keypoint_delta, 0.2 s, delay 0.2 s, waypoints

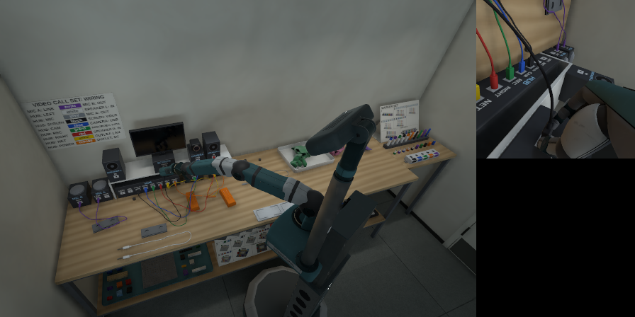R -406 1089 1141, -31 48 82, -93 5 -37, 8, tips 17 31 124, 16 62 126, 6 45 63. Base. Camera 1282, 2 66 75, 100 -3 0

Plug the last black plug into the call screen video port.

R501500498511499504485501493t498490500i499512499m500499503 B500500500
